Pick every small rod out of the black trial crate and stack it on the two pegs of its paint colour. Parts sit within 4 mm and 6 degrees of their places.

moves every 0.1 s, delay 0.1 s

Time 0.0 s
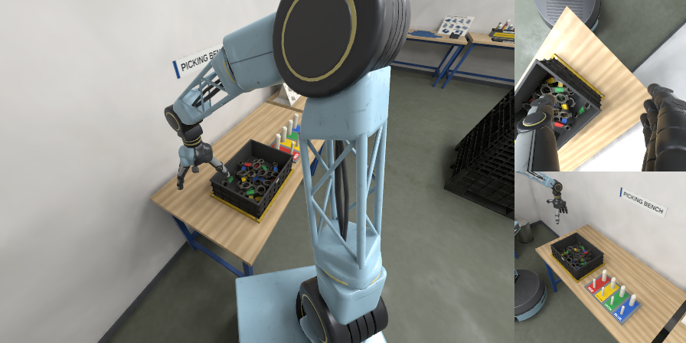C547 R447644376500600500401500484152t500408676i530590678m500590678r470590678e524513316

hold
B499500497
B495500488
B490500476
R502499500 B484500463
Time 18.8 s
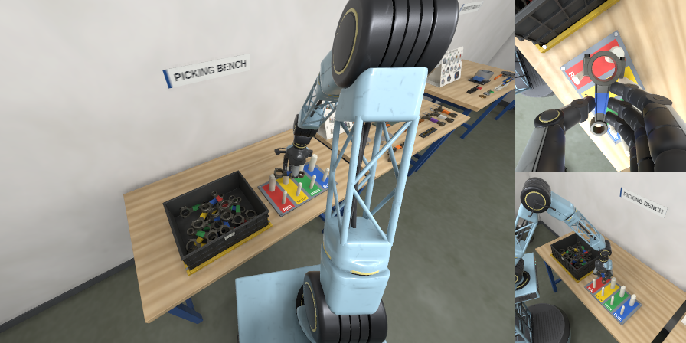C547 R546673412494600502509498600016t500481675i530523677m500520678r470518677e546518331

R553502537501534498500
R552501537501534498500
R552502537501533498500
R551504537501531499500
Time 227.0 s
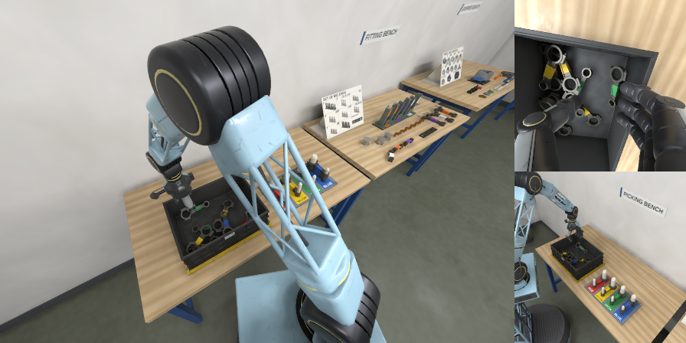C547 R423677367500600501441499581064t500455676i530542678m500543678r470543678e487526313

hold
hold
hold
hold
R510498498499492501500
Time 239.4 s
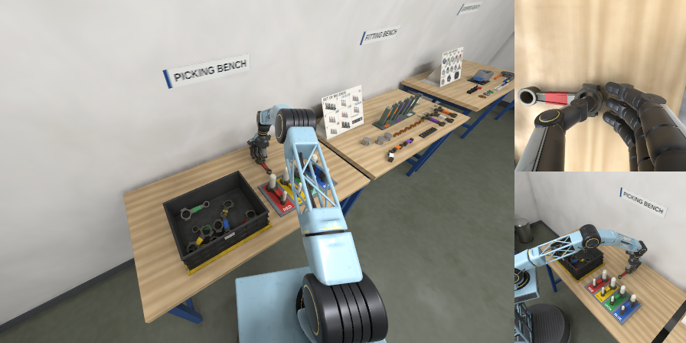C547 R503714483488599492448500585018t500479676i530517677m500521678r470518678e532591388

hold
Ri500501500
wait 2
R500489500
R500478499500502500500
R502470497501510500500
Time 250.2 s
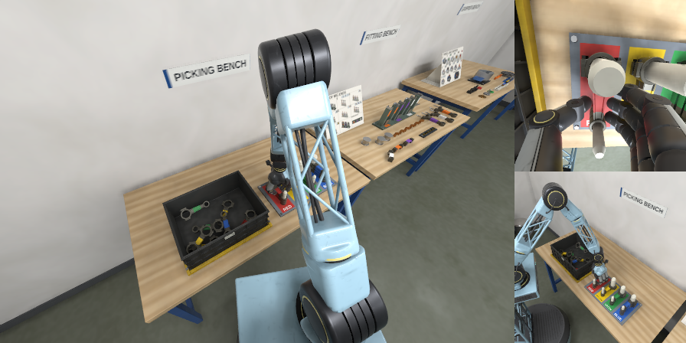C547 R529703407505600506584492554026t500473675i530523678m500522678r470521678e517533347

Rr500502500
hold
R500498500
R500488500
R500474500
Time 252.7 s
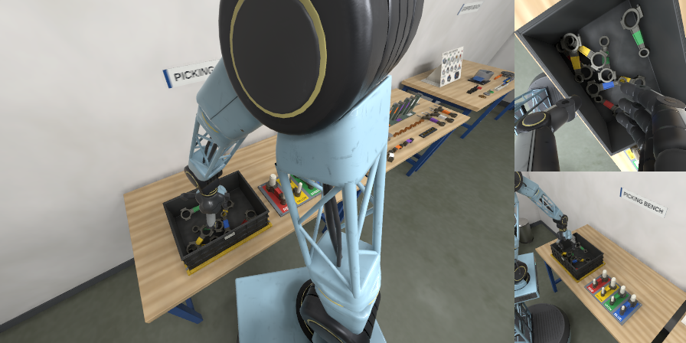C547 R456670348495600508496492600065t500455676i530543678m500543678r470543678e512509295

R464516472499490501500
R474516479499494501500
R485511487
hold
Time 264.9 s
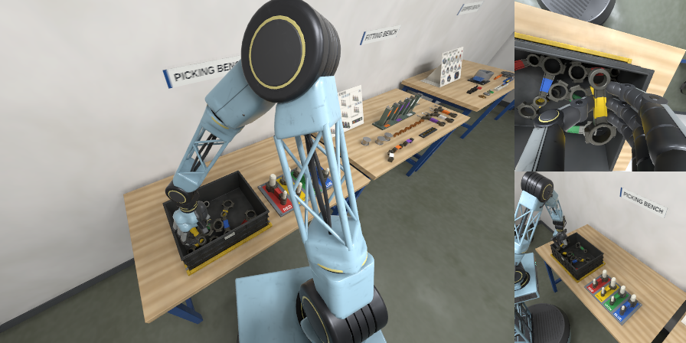C547 R438681337491599494425489435016t500479675i530518677m500519679r470523678e514522329

R500479502
R499490501
hold
hold
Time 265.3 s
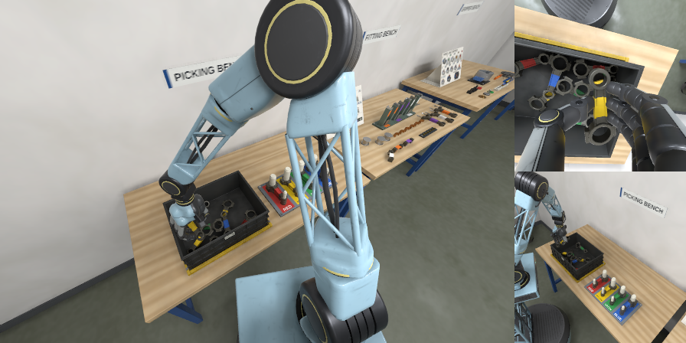C547 R438674338492600495425490435016t500479675i530518677m500519679r470523678e519518324

hold
hold
R510498506
R521497514499501501500
R534495523499502501500e520492494
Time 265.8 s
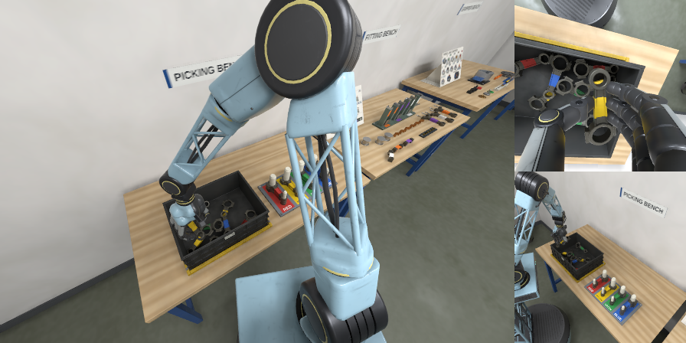C547 R439674338492600494425490435016t500479675i530518677m500519679r470523678e520518324

R542494529498502501500e521490490
R546495532498502501500e519490487
R550496535498503502500e521494491
R551498536498503501500
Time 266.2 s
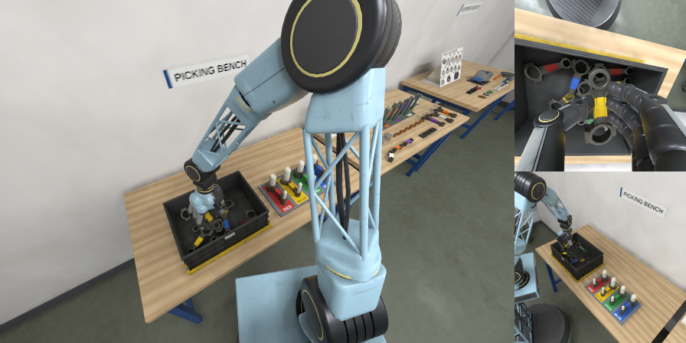C547 R455672349490599492423487437016t500479675i530518677m500518679r470523678e528515321

R552499537499503501500
R553500537499503501500
R553500537499504501500
R553501536499504500500
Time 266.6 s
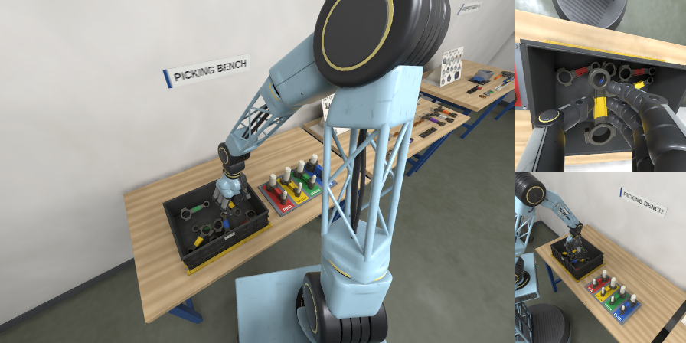C547 R476672364487599490421484441016t500479675i530518677m500518679r470523678e540514322

R552501536499503500500
R552501537499503501500
R553501537499503501500
R553501537499504501500
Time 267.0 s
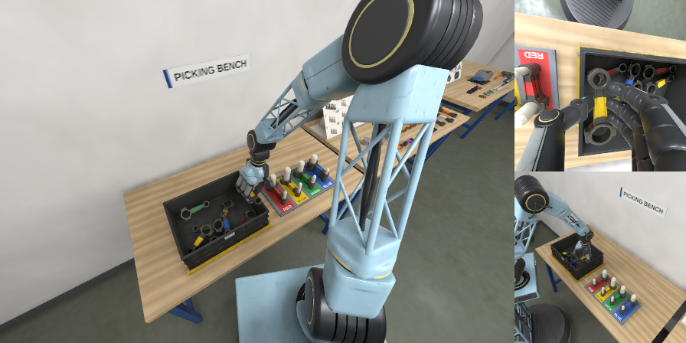C547 R497672379486598488419481445016t500479675i530518677m500518679r470523678e551516327

R552501536499504500500
R552501536499504501500
R552501536499503501500t500525488m500484494r500487495
R552502536499503501500
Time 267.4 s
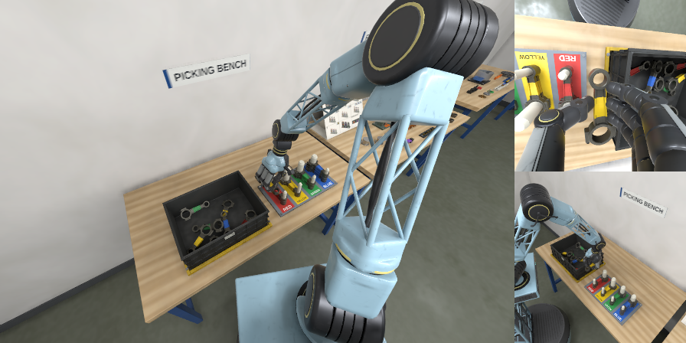C547 R519673395483598487416479450016t500479675i530518677m500518679r470523678e562520332

R551504535499503500500
R547508533499503500500
R543512530
R536514525501501500500e515517517
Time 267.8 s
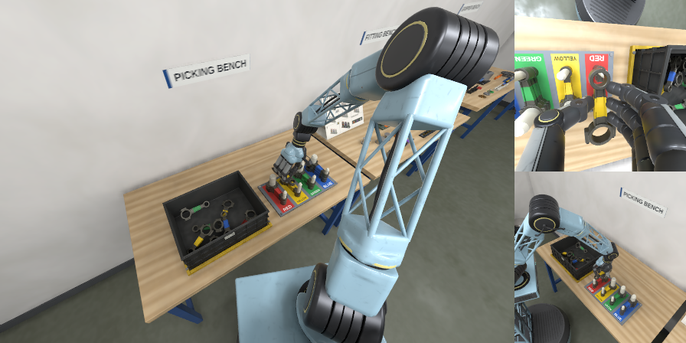C547 R539675409482597485414477454016t500479675i530518677m500518679r470523677e573527339

R528513520501501500500e511514514
R517509512
hold
R501500500
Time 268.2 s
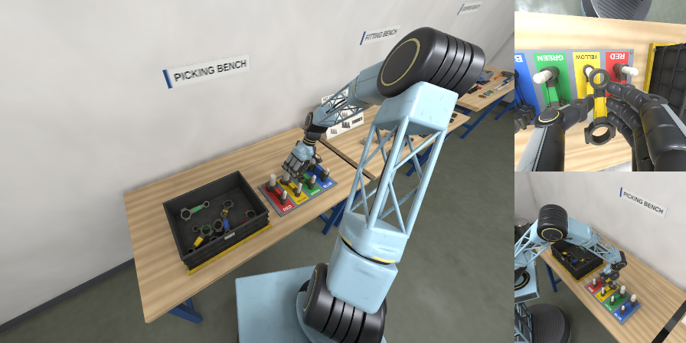C547 R551681418481597485414476455016t500479675i530518677m500518679r470523677e579533345

hold
R500499500
hold
hold
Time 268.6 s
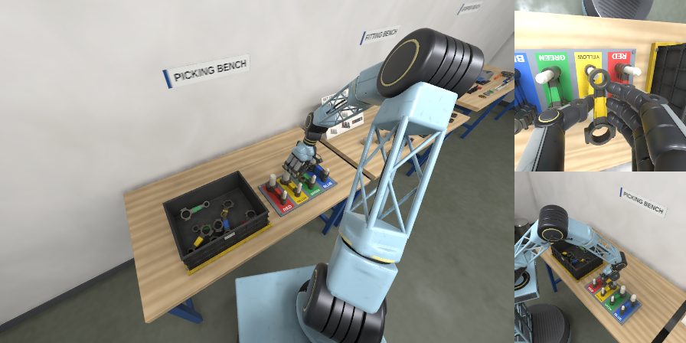C547 R552681418481597486414477455016t500479675i530518677m500518679r470523677e579533346

R499505500500500501500
R499511501
R500515501
R500516501500500501500
R500520500
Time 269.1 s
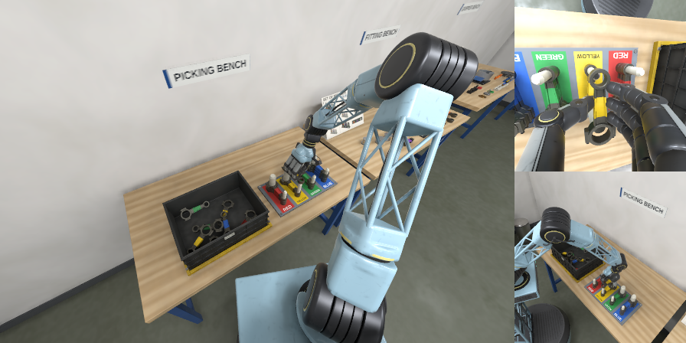C547 R551685418480597485414476455016t500479675i530518677m500518679r470523677e580536348

R500524500
R500529500
R500532500
R500529500
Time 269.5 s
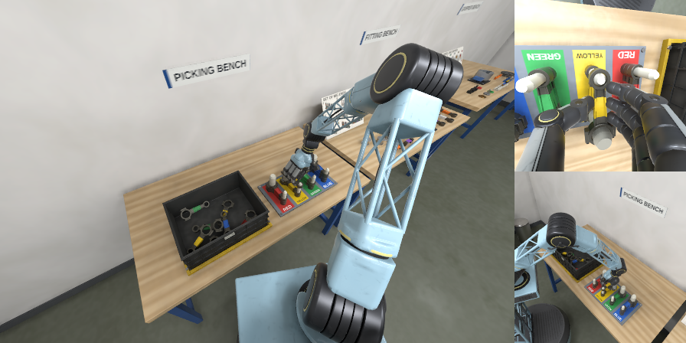C547 R551695418480597485414475455016t500479675i530518677m500518679r470523677e582541354

R500522500t500519492i500492498m500488497r500490497
R500511499t500507498i500497499m500496499r500497499
Rt500499500i500501500m500501500r500501500
hold
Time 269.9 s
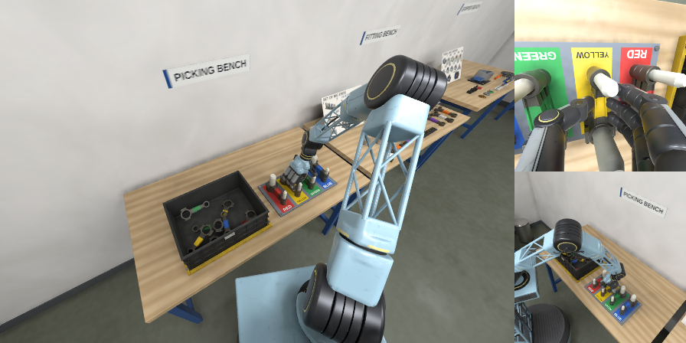C547 R551705418480597485414475455017t500479675i530519677m500519679r470523678e583547359

Rt500499500
Rt500499500i500501500m500500499r500501500
R500500500t500497500i500503500m500503500r500503500
Rt500493500i500507500m500508499r500507500
Rt500493500i500507500m500508499r500505500
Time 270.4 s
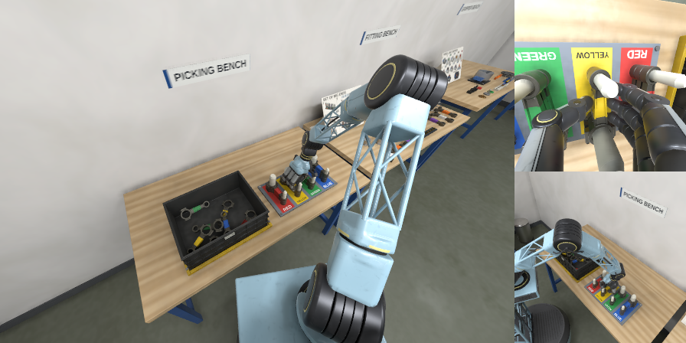C547 R551705418480597485414475455023t500475676i530522678m500522679r470526678e583547358

Rt500496500m500505499
Rr500499500
hold
Rr500497500
Rr500498500
hold
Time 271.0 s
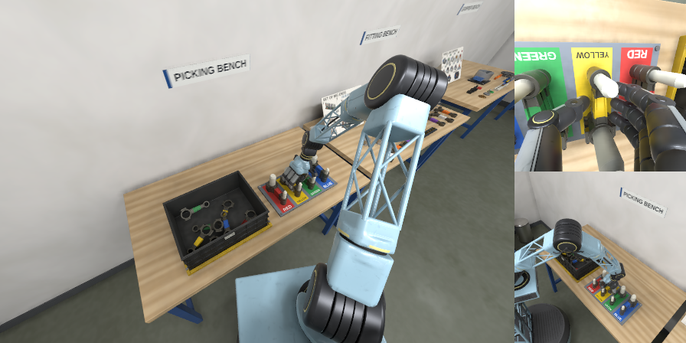C547 R551705418480597485414475455035t500470676i530528678m500528678r470528678e583547358

R500498500
R500488500
R500475500
R500459500
R500448499
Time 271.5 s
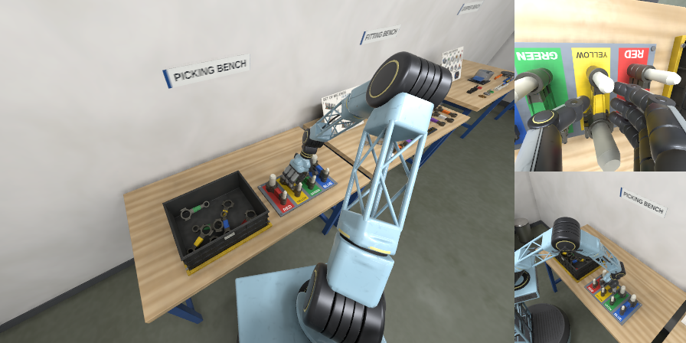C547 R551700418480597485414475455035t500470676i530528678m500528678r470528678e582544356

R498442499
R494444496499501500500t500498500i500502500m500502500r500502500
R478456487500505499500t500494500i500505500m500505500r500506500
R461472475501510499500t500491500i500509500m500508500r500509500
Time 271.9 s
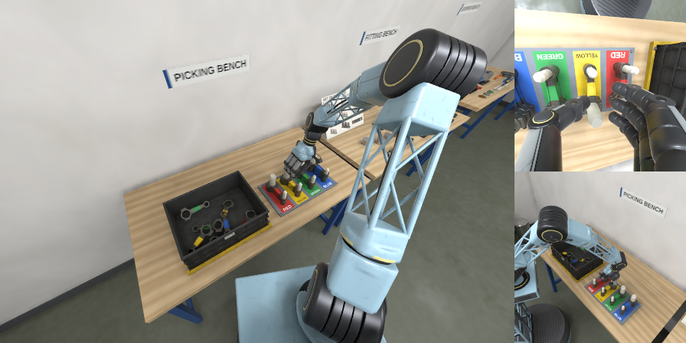C547 R550678418480597486414476455035t500470676i530528678m500528678r470528678e579532344

R448486467501513499500t500489500i500511500m500510500r500511500
R445495465501514499500t500489500i500511500m500511500r500511500
R445500465502514498500r500507500e463481479
R444500465502515498500m500504500e462482478
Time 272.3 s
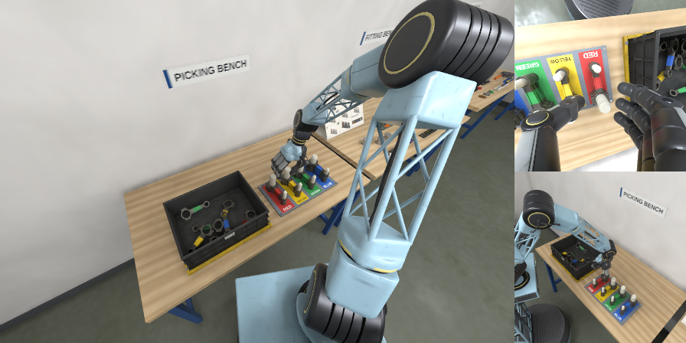C547 R532670406480598491407478470056t500459676i530539678m500539678r470539678e568521333

R443499464502515498500
R444500465501514499500
R447500466501513499500
R450500469501512499500
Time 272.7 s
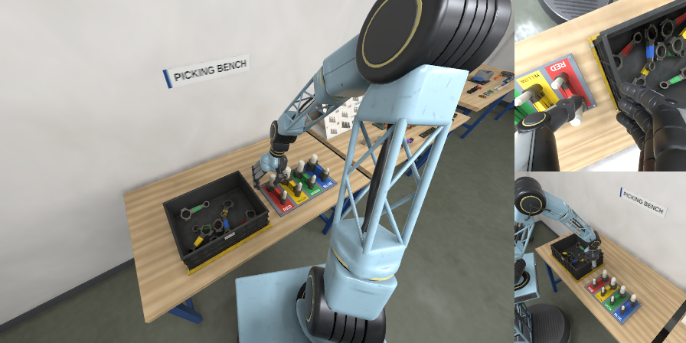C547 R509670392482598498402482490064t500455676i530543678m500543678r470542678e552515324

R452499470501512498500e478494487
R453500470501512498500e485497492
R453500471501512499500e487498495
R454500471501511499500e486500497
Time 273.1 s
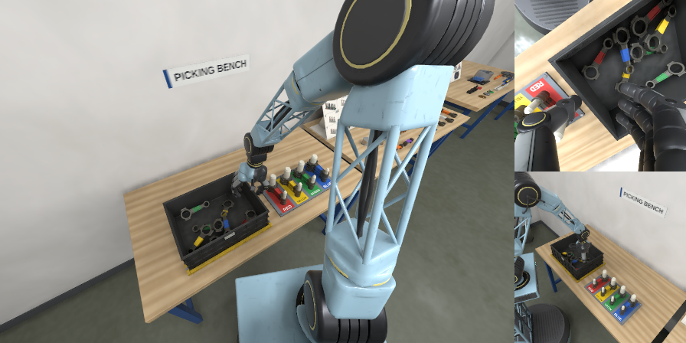C547 R489670379485599503401485507064t500455676i530543678m500543678r470543678e543512318

R454500472501511499500e485501499
R454500472500512498500e484502502
R454500471500512498500e483504505
R454500471500512498500e482505507
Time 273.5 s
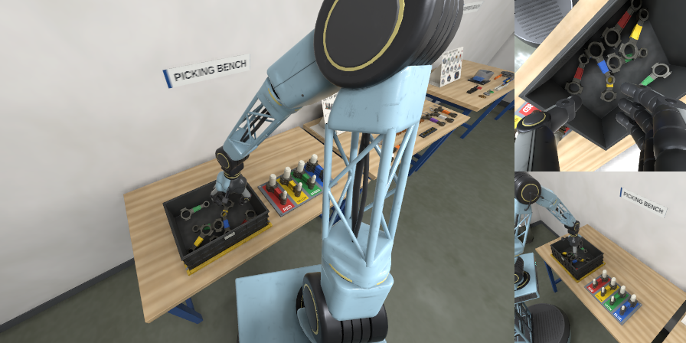C547 R470671367489599506403487523064t500455676i530543678m500543678r470543678e536512318

R454500471500512499500e481507510
R454501471500512499500e480509514
R453506471500511499500e477514521
R453511471500509499500e474519526
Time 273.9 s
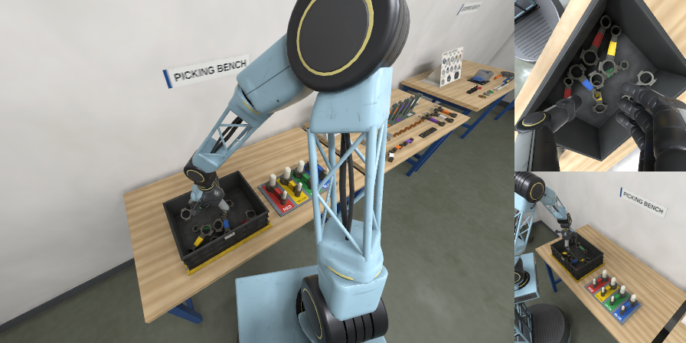C547 R451671355493599508408490539064t500455676i530543678m500543678r470543678e528515322

R459515475500507499500e471519522
R468516481500505499500e471516514
R481512488e480509506
R493506495e492503501
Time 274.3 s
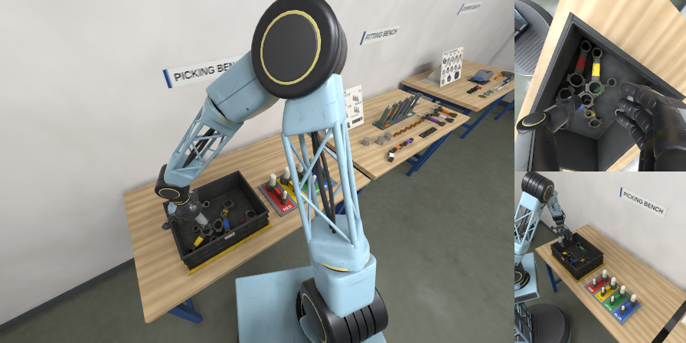C547 R435676345496600509413492549064t500455676i530543678m500543678r470543678e516522330

hold
R501499500
hold
hold
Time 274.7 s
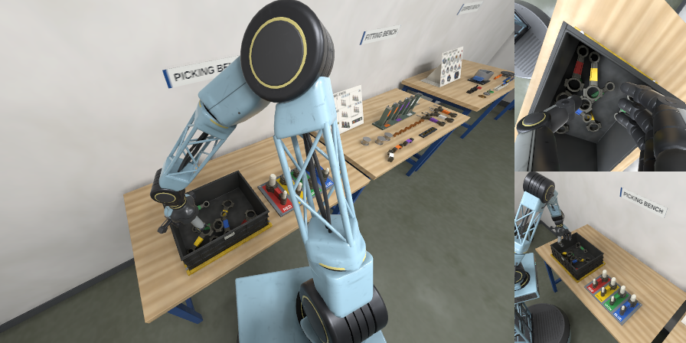C547 R433678344496600509413492549064t500455676i530543678m500543678r470543678e513523330

hold
R500508499500500501500t500503500i500498500m500497500r500497500
R500516497499500502500t500506500i500494500m500494500r500494500
R501521496498500503500t500510500i500491500m500491500r500491500
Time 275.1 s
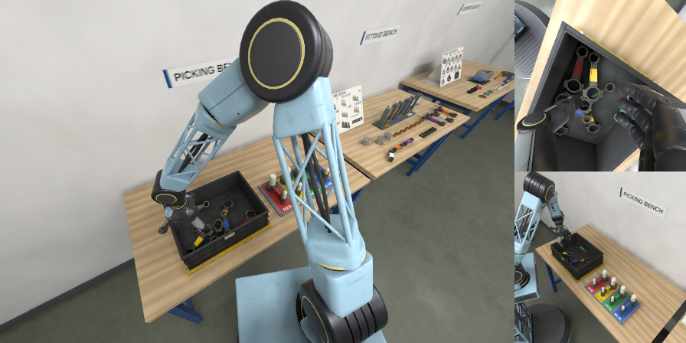C547 R433680343495600509413492549062t500456676i530542678m500541678r470541678e513523331

R502521497498500503500t500512500i500489500m500489500r500489500
R502521496498500503500t500512500i500489500m500489500r500488500
R500522496498500503500t500504499i500499500m500499500r500499500
R500522496498500503500t500512497i500494499m500494499r500494499
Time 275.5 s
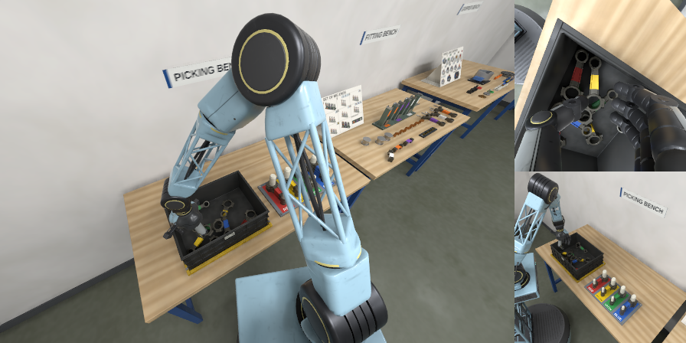C547 R433688342491599506414490549038t500468676i530530678m500529678r470529678e510527334

R501522496498500503500t500502500i500498500m500498500r500498500e491511511
R501521496498500503500t500502500i500496500m500496500r500496500
R501521496498500503500t500502500i500499500
R501521497498500503500t500511497i500495499m500494499r500495499
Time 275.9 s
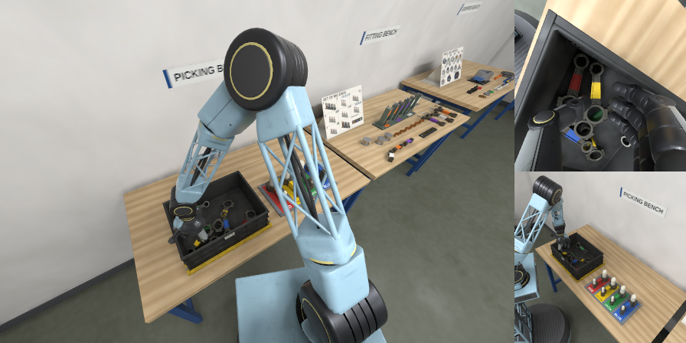C547 R433698340488599502414488550031t500473675i530527678m500527678r470526678e505531338

R501521498t500499500i500499500m500499500r500500501
R501520500499500501500r500501501
R500518499t500494502i500501501m500502501
R500517500500500501500r500501500
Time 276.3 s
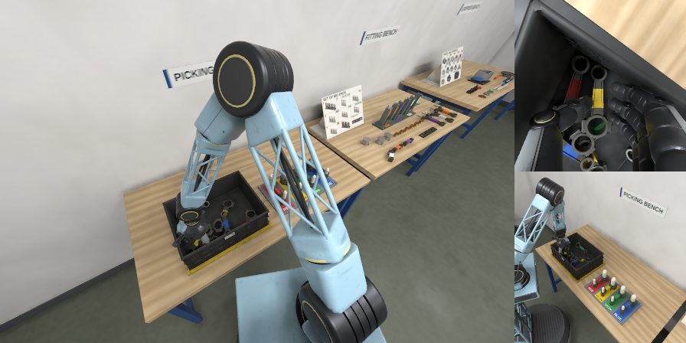C547 R433706339485599500414487550027t500474675i530526677m500525678r470525678e500536341

R499515501
R500510502
hold
hold
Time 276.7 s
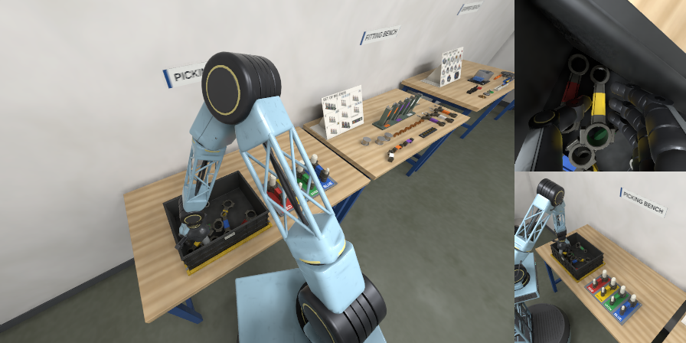C547 R433712340485599500414487550030t500472676i530526678m500526678r470526678e494539341

hold
hold
hold
Rt500502500i500498500m500498500r500498500
Rt500505500i500495500m500495500r500494500
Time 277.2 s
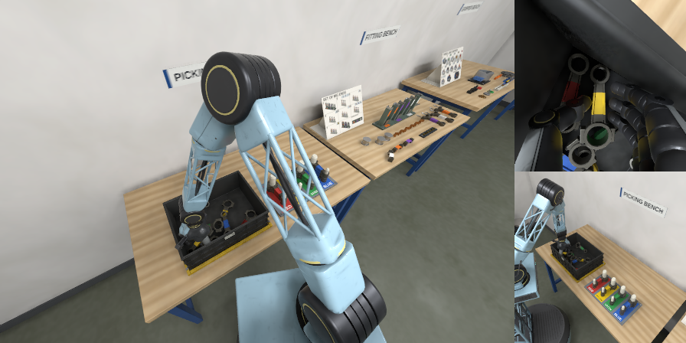C547 R433712340485599501414486550030t500472676i530526678m500526678r470526678e494539340

Rm500495500
Rt500505500i500495500m500495500r500494500
Rt500499500i500495500m500495500r500494500
Ri500495500m500495500r500499500
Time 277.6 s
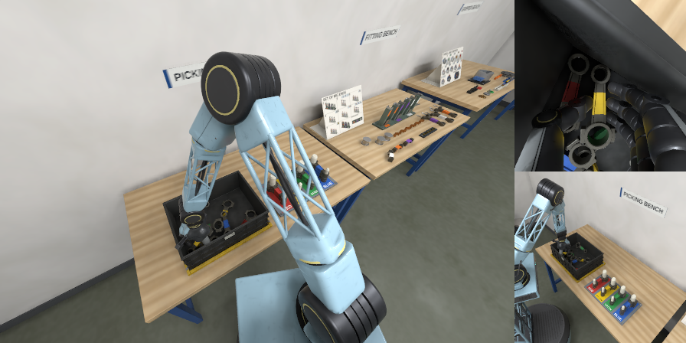C547 R433712340485599500414486550021t500476676i530521678m500520678r470520679e494539340

Ri500495500m500494500
Ri500495500m500500499
Ri500495500
Ri500495500
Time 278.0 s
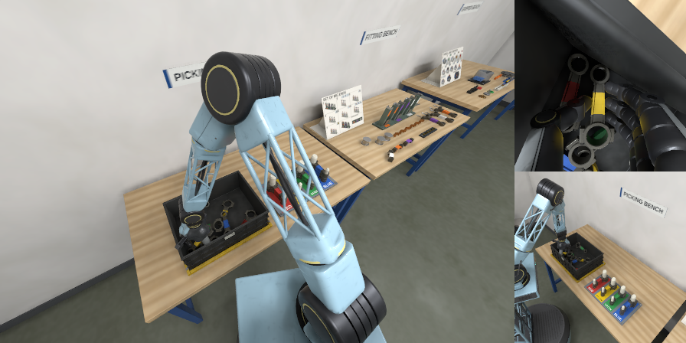C547 R433712340485599501414486550021t500474676i530515678m500518678r470520679e494539340

Rt500510497i500496498m500493498r500494498
Rt500520493i500491496m500488497r500489496
R500499500t500527488i500487494m500485495r500485494
R500492500
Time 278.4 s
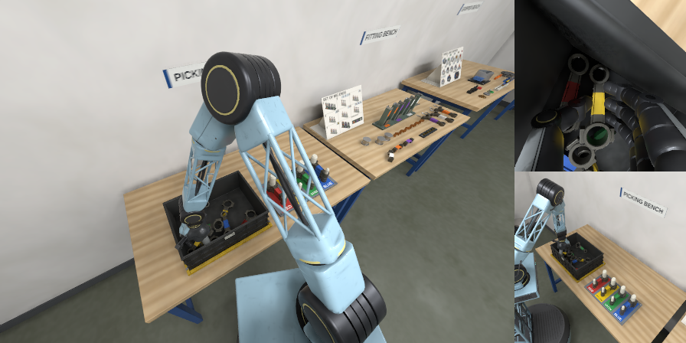C547 R433712340485599500414486550017t500476676i530513678m500516678r470518678e494539340

R500483500m500485495r500486495
R501472500i500491496m500484494
R502464501500500499500
R502454503500500498500e541482501
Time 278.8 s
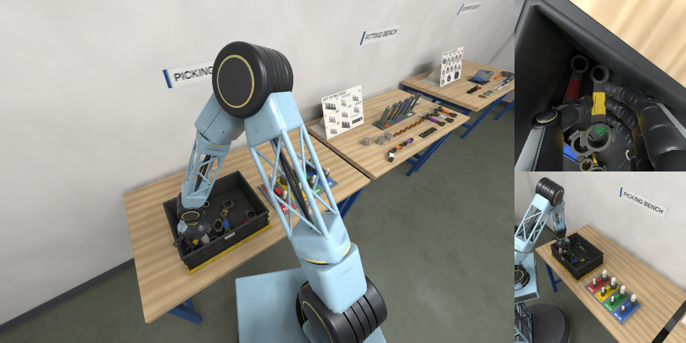C547 R433704340484599501414486550017t500477675i530511676m500517679r470518678e500536340

R503448504500500497500e543481498
R503447504500500497500t500524490i500492497m500483493r500485494
R502451503499500497500
R501460503499500497500
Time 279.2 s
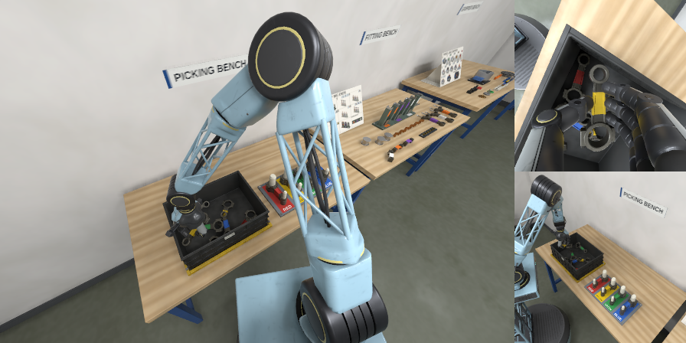C547 R434684341488599501414489550017t500477675i530510676m500517679r470518678e516527338

R502471503
R501484502
R500493501500500499500
Ri500493498m500482492
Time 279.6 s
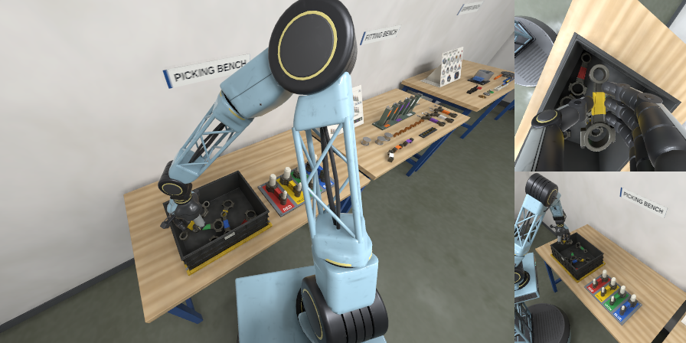C547 R435674342490599500414491550017t500477675i530510676m500517679r470518678e523523334

hold
hold
R510498506500498501500
R521497513499496501500
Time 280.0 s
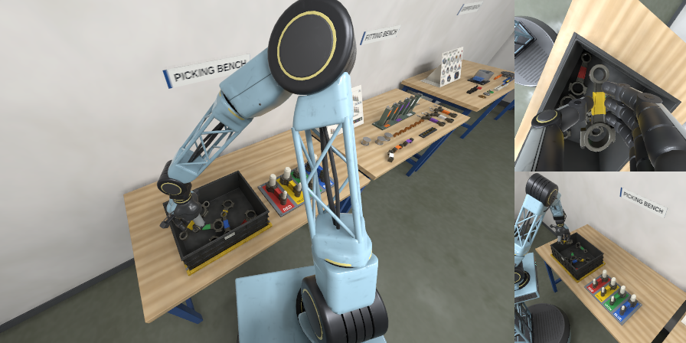C547 R435674342490600500414492550017t500477675i530510677m500517679r470518678e523523334

R535496523498493502500e532496501
R544496529497491503500e535493495
R548497532497490503500e534491492
R548496532497489503500e529492492
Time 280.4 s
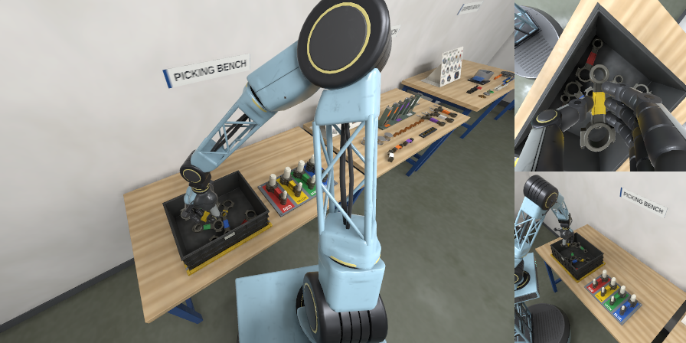C547 R449672352487599496409490541017t500477675i530510677m500517679r470518678e535521334

R547498532497488502500e524495493
R546499531497487502500m500481491e520497495
R547500531498486501500e520500500
R548500532498486501500e527505508
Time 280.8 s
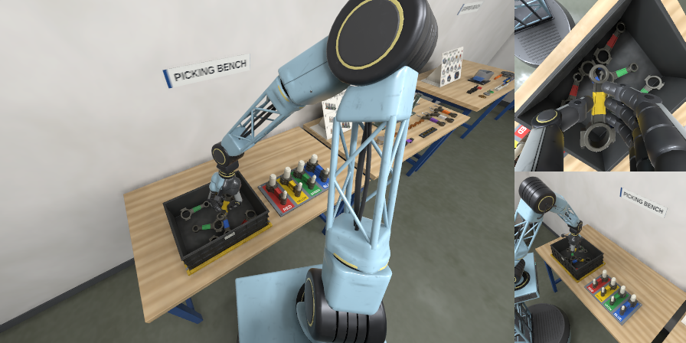C547 R468672365484598489404487525016t500477675i530510677m500517678r470518678e546519332

R549501533497485501500e534511514
R551501535497484501500e538515516
R552501535497484501500
R552501536497484501500
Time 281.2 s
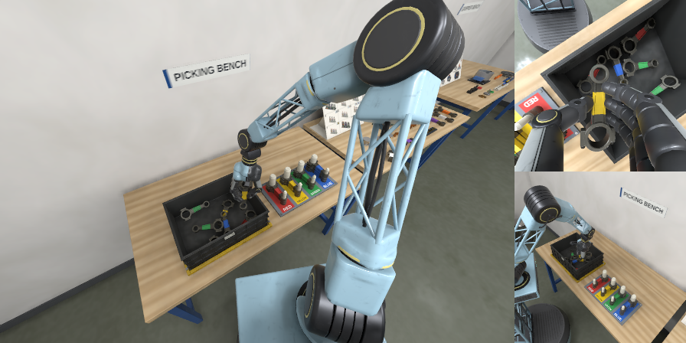C547 R489672378485597482401486504016t500477675i530510677m500517678r470518678e559522337

R553501536497483500500i500494498m500480491
R553501536497483500500
R552501536497484500500
R552501536497484499500
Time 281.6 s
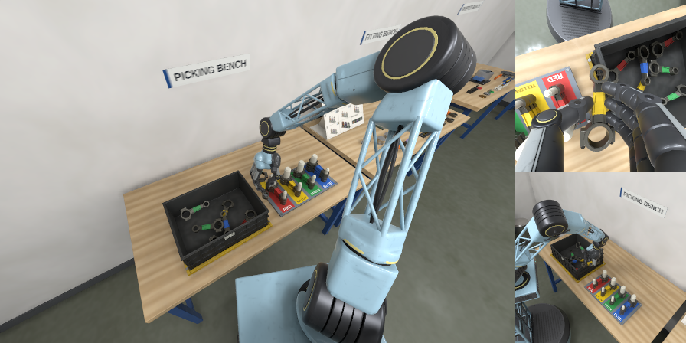C547 R510673393489596474403483481016t500477675i530510677m500517678r470518678e575530343

R552502536497484499500
R551503535497484499500
R549505534498485499500
R545508532499488499500
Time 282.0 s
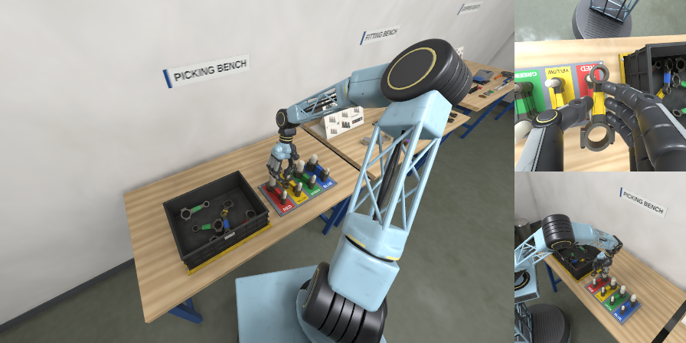C547 R532674407495594468410482461016t500477675i530510677m500517678r470518678e585539350

R540511528499491499500e516523515
R534513523500494499500t500523490i500495498m500479490
R525512518500497499500
R512506509
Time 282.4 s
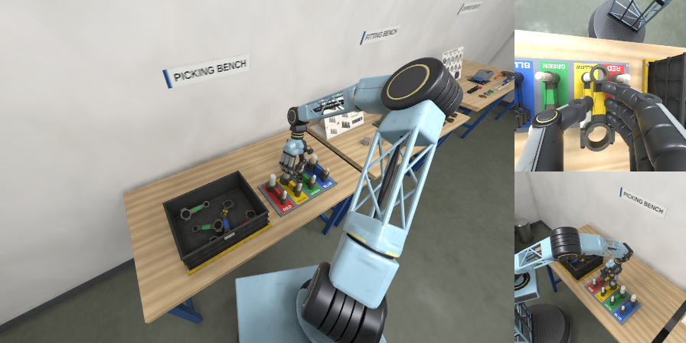C547 R548679418499594466415481451016t500477675i530510677m500517678r470518678e592549355

R503502503
hold
R499499500
hold
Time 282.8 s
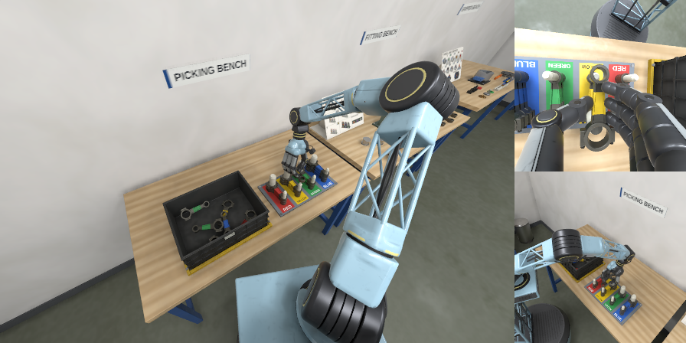C547 R550680420500594466415482451016t500477675i530510677m500517678r470518678e593551357

R500498500501499500500
Ri500496499
R500499500
R499501500
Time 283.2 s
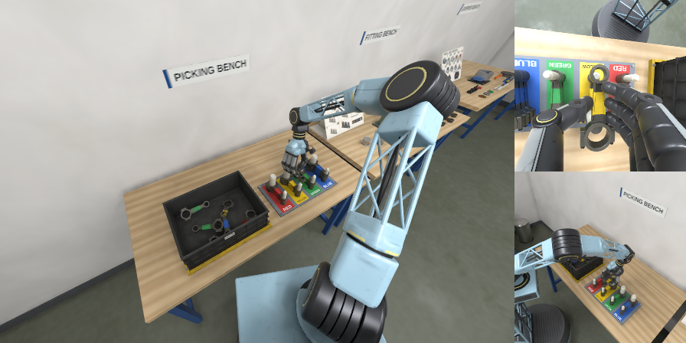C547 R550680420500594466415482450016t500477675i530510677m500517678r470518678e593550357

R499505501499500502500
R500510501498499503500
R501513501
R500515500
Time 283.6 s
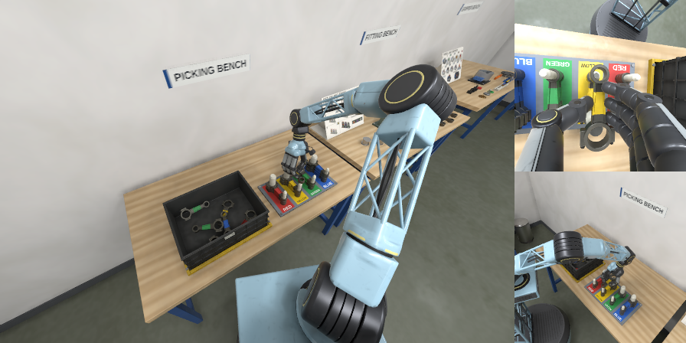C547 R550683420498593464416479450016t500477675i530511677m500517678r470518678e594553358

R499515500t500523491m500478489
R500519500
R500523500
R500525499
